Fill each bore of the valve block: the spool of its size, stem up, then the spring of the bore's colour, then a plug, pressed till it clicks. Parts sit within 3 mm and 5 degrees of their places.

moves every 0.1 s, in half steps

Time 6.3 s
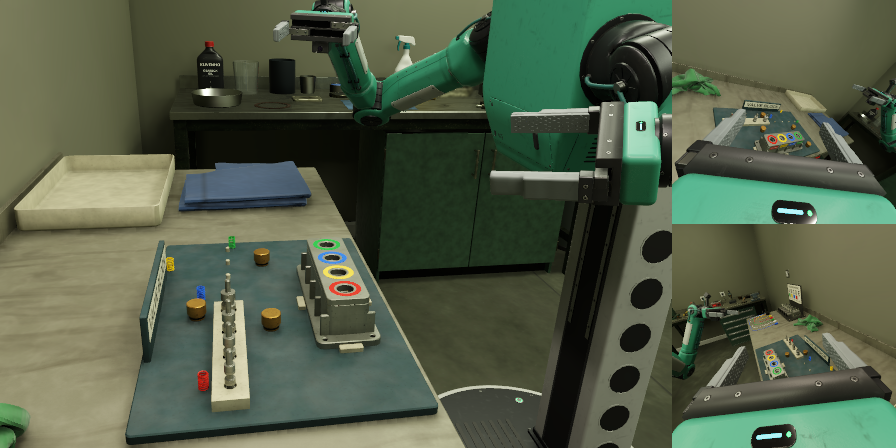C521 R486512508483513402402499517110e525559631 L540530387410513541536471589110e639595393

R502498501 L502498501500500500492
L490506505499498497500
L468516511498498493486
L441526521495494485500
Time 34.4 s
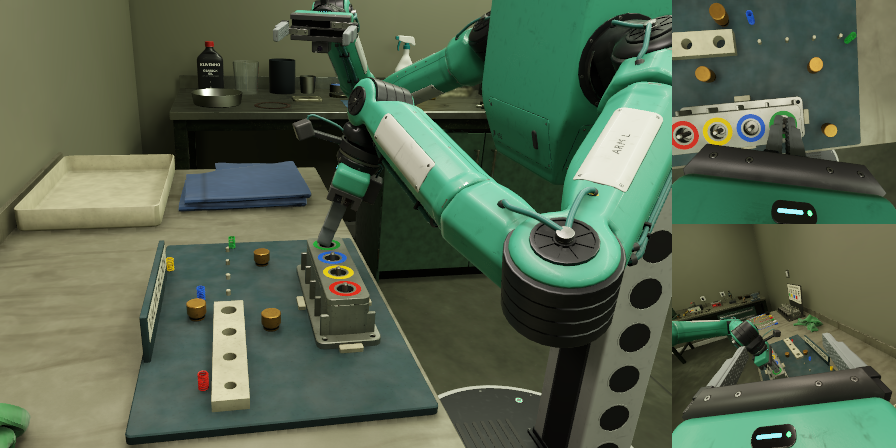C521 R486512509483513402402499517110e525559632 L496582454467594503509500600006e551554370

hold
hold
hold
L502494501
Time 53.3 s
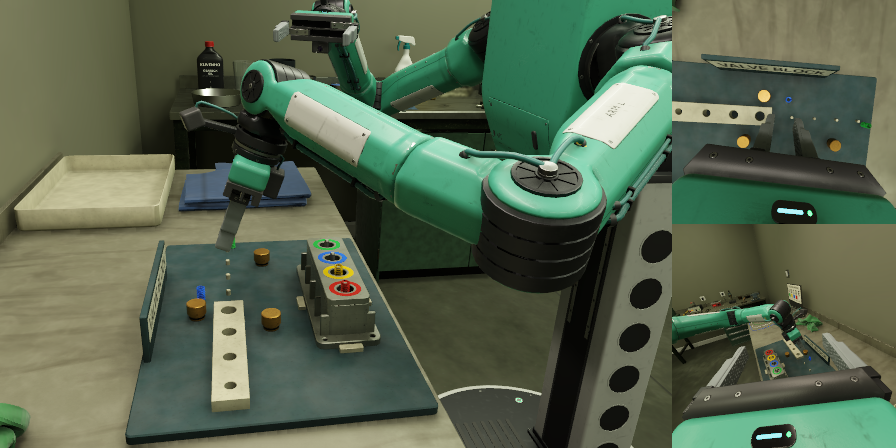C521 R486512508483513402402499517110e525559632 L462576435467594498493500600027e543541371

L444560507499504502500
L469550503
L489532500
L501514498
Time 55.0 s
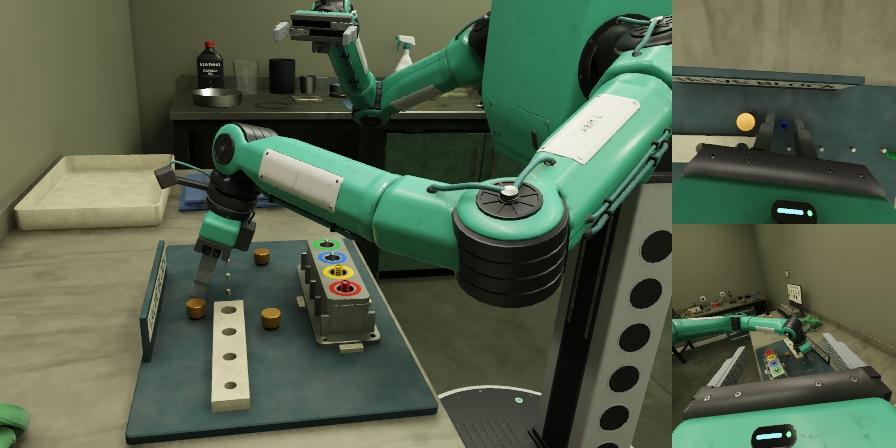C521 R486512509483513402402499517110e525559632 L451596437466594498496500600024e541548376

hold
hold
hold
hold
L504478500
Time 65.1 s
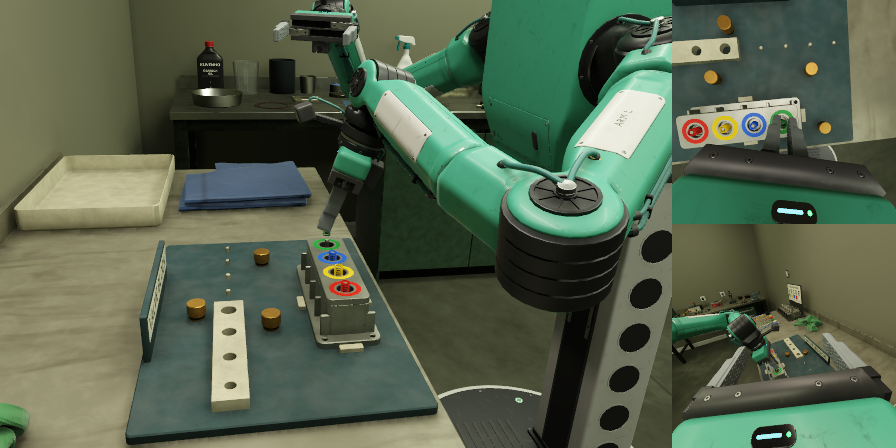C521 R486512509483513402402499517110e525559632 L496576454466594503509500600010e548544367

L503516499
L503520499
L503518499
L503518499
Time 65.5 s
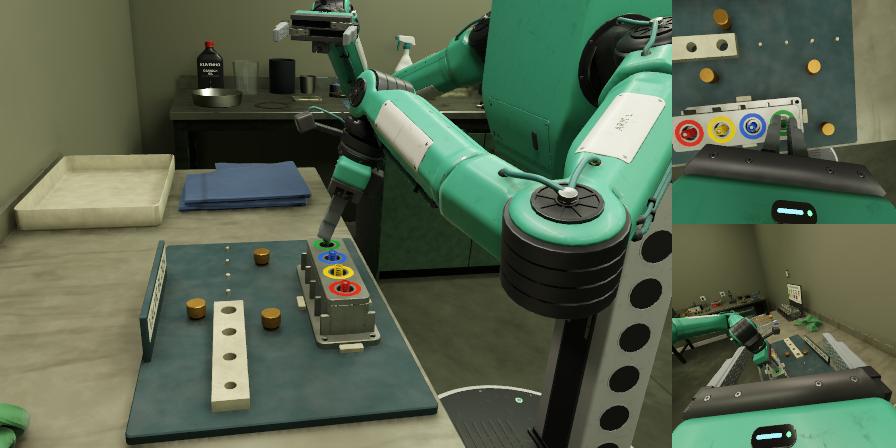C521 R486512509483513402402499517110e525559632 L496580454466594503509500600010e550546367

L502516501
L502508501
hold
hold
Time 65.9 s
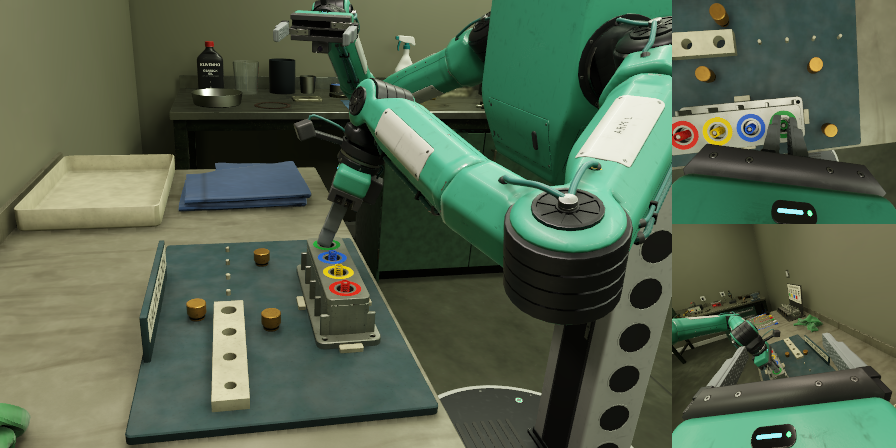C521 R486512509483513402402499517110e525559632 L496582454466594503509500600010e550547367

L503498499500500500510
hold
hold
L502500501
L502496501
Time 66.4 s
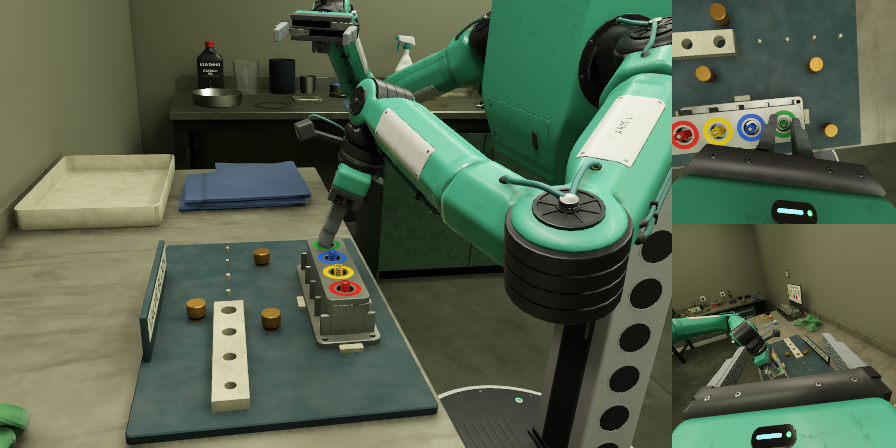C521 R486512509483513402402499517110e525559632 L496582454466594503509500600020e550547367

L501478498
L497458490500498500508
L484450464500492500500
L470458438500486500508
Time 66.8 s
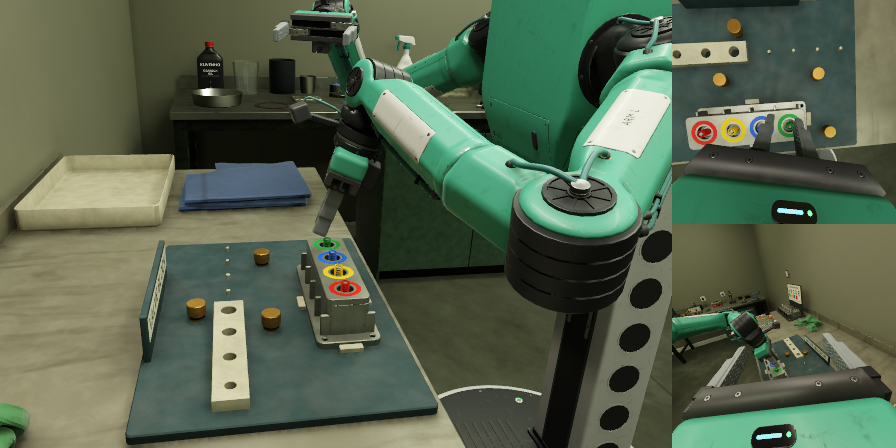C521 R486512509483513402402499517110e525559632 L493575449466594502506500600036e550543366

L462482420500482500500
L459506410500478500505e539484470
L459526410499478497500
L460536412498478499500
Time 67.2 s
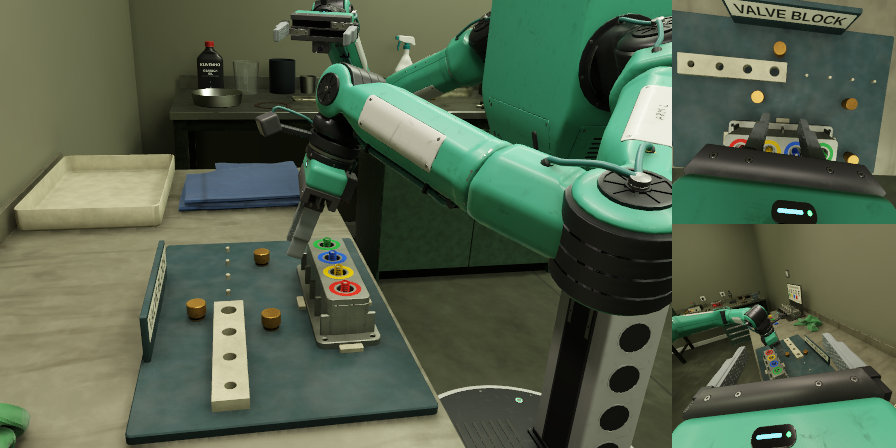C521 R486512508483513402402499517110e525559632 L484577431468595497491500600041e558540360

L465544423500480500500
L471546434500484500500
L482538457500490500500
L491528478
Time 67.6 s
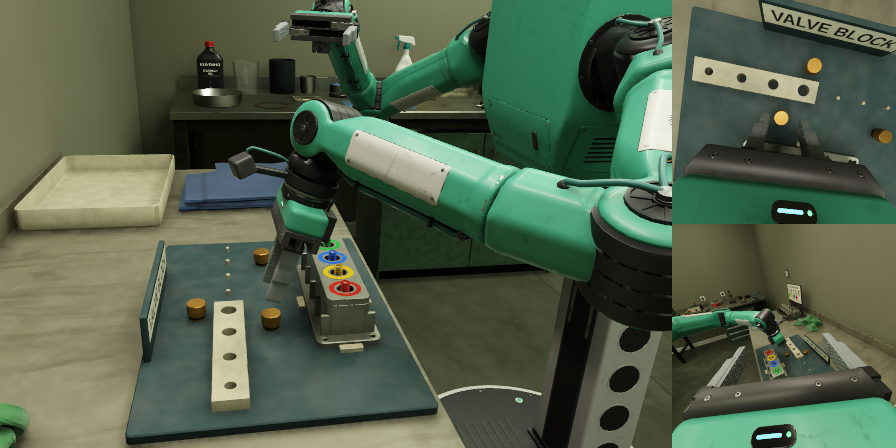C521 R486512508483513402402499517110e525559632 L479585419469595494481500598041e563542357

L497516490
hold
hold
hold
L503514503
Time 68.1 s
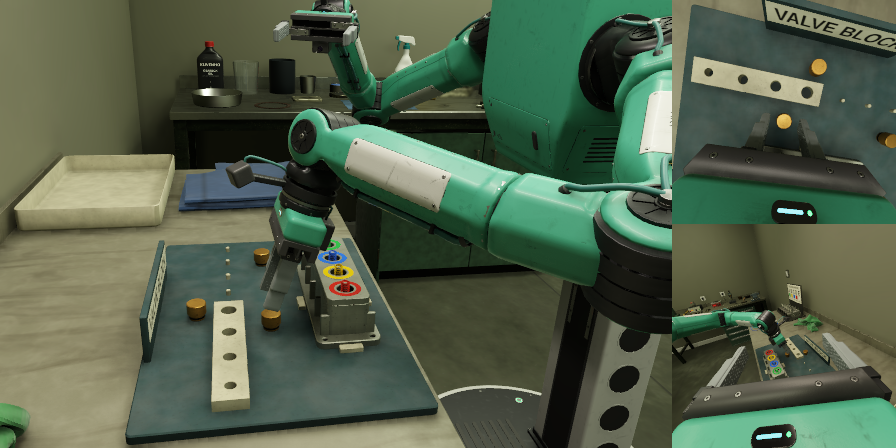C521 R486512508483513402402499517110e525559632 L478588418468595494481500598041e564542357

L502532505
L502538505
L501530503
L502518501
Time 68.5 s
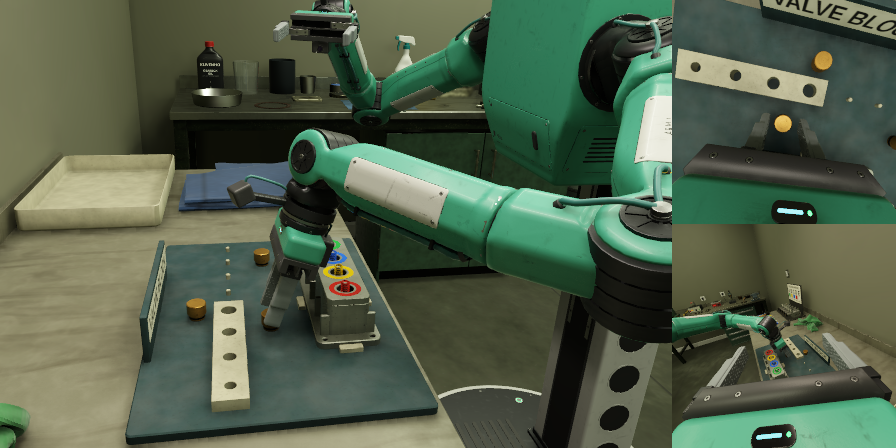C521 R486512508483513402402499517110e525559632 L478594419468595494481500598041e564545358

hold
hold
L502498501500500500460
L502498501500500500460
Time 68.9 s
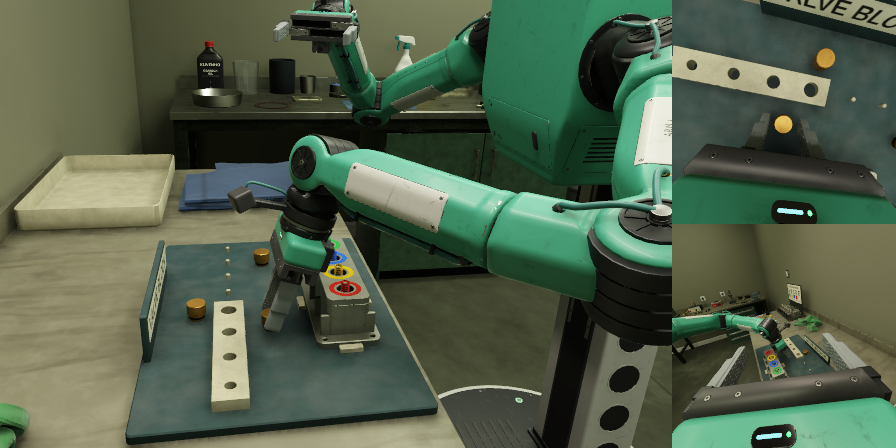C521 R486512508483513402402499517110e525559632 L479596419469595494481500598033e564545358

L500498500500500500467
hold
hold
hold
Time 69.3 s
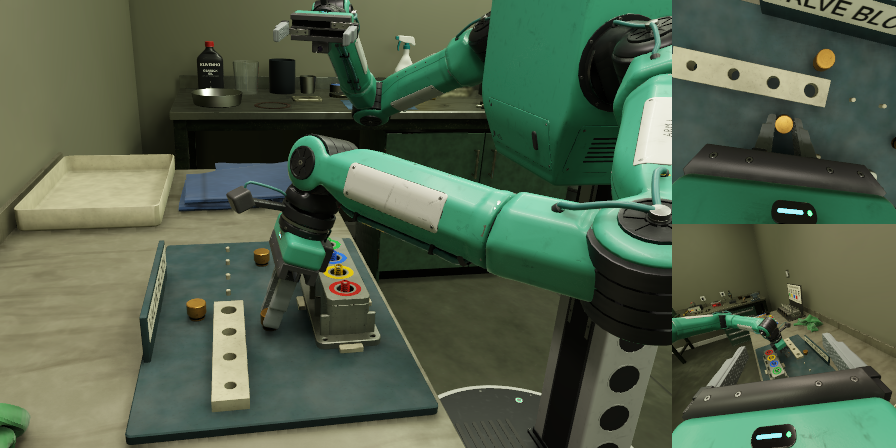C521 R486512508483513402402499517110e525559632 L478596419469595494481500598025e564545358

L504476501
L508454501
L522430500499498502500
L538420501500496500500e511464483
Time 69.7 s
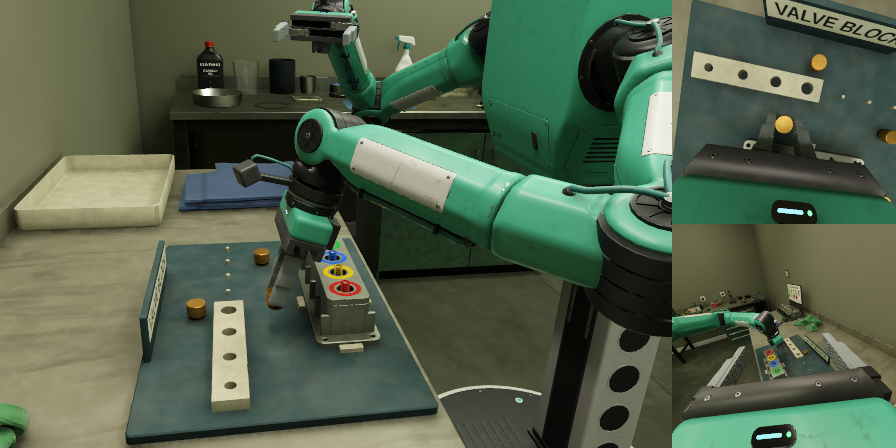C521 R486512508483513402402499517110e525559632 L481585419468594493480500598025e565543357

L559422501500496500500
L575436500500496500500
L582460499501496498500
L579480500501496498500
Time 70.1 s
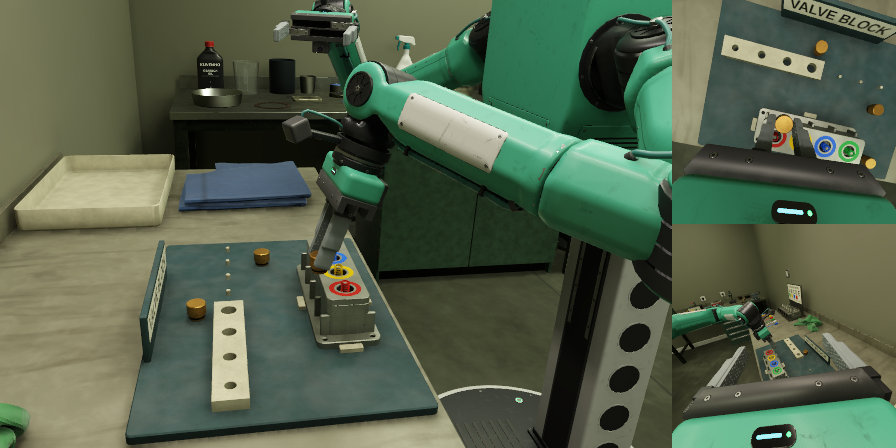C521 R487512508483513402402499517110e525559632 L496574418468595493477500597025e572536352

L558502500
L536514501
L516512502
hold
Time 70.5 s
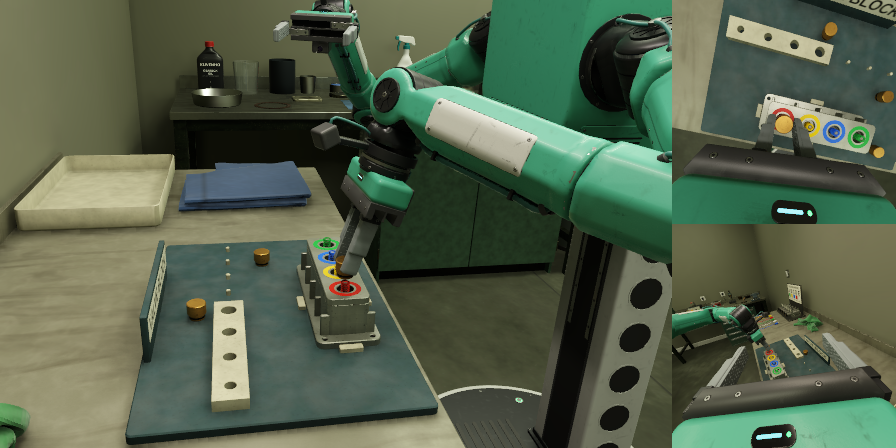C521 R486512508483513402402499517110e525559632 L503576418469595493476500597025e577535350

hold
hold
L502506501
L503516499
L503520499
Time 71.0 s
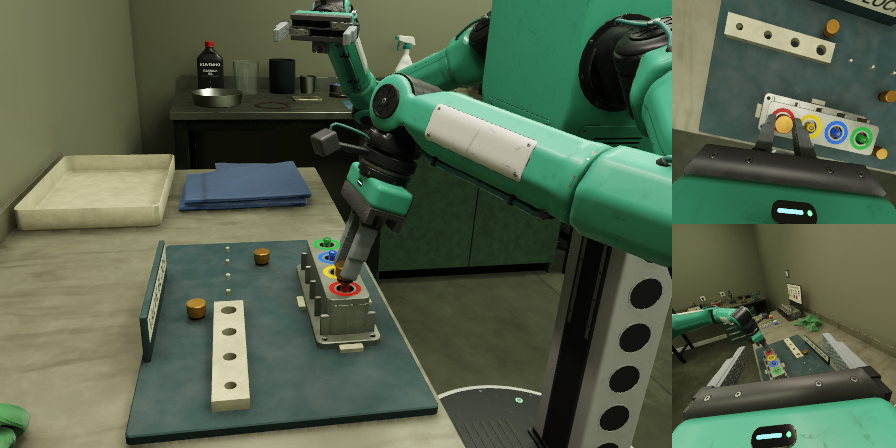C521 R486512508483513402402499517110e525559632 L503578418469595493476500597025e578536350

L503520499
L502518501
L502514501
L502508501
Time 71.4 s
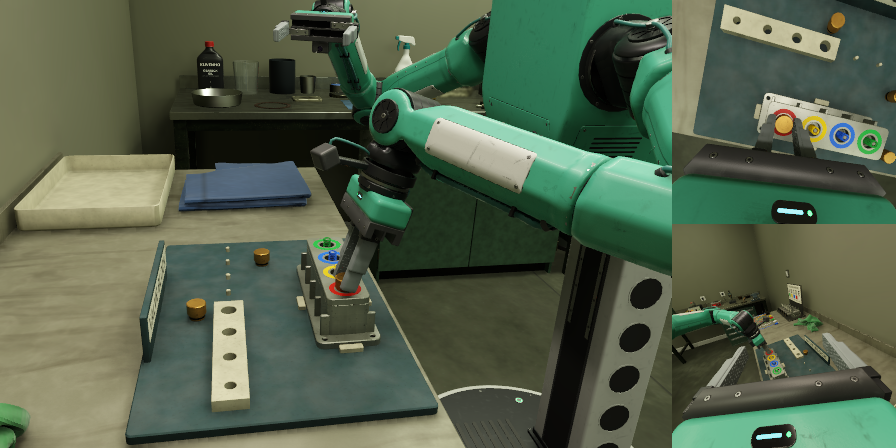C521 R486512508483513402402499517110e525559632 L503582418469595493476500597025e579537350

hold
hold
L502500501500500500510
L502500501500500500508
hold
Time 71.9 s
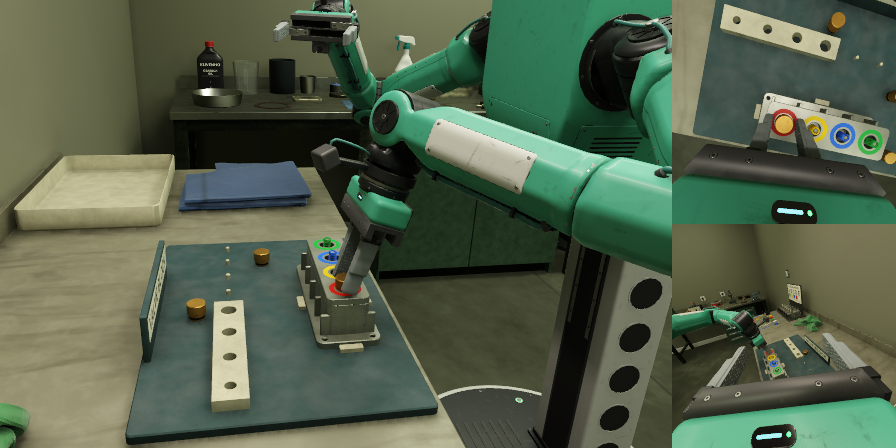C521 R486512508483513402402499517110e525559632 L503582418469595492476500597033e579537350

hold
L502492501
L500482500
L496478500
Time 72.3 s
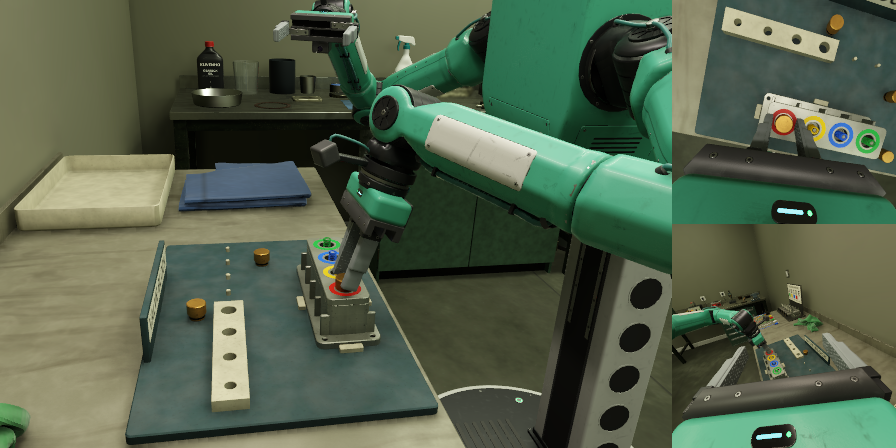C521 R486512508483513402402499517110e525559632 L502580418469595492476500597033e578537350

L494478500
L494484500
hold
hold
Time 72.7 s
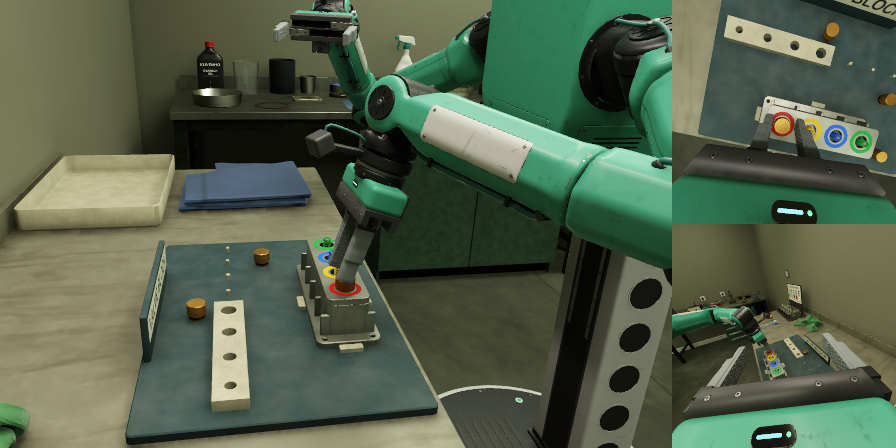C521 R486512508483513402402499517110e525559632 L501578418469595492476500597033e577536350

L502498501500500500480
hold
hold
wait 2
L502506501
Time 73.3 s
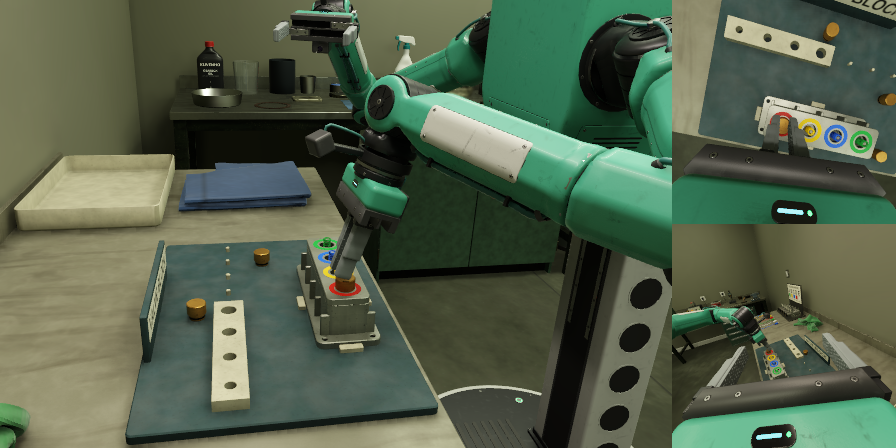C521 R486512508483513402402499517110e525559632 L501578418469595493476500597013e577536350

L502512501
L500518500
L500524500
L498532499
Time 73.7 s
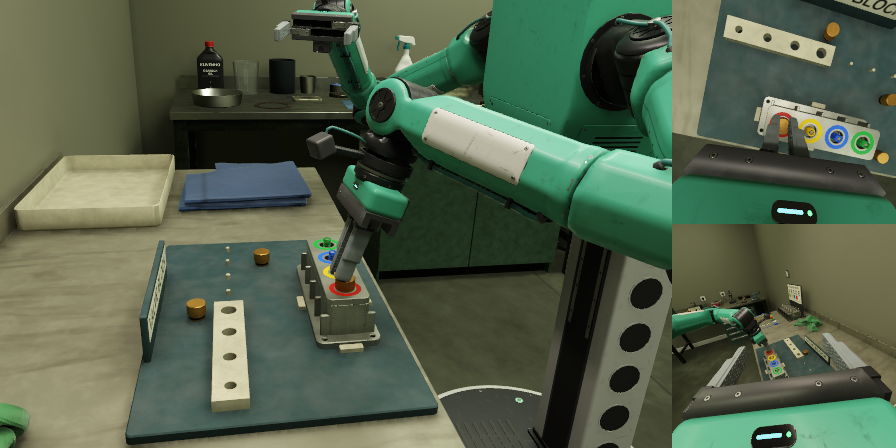C521 R487512509483513402402499517110e525559632 L501579418468594492476500597013e577537350

L498538499
hold
hold
L500518500
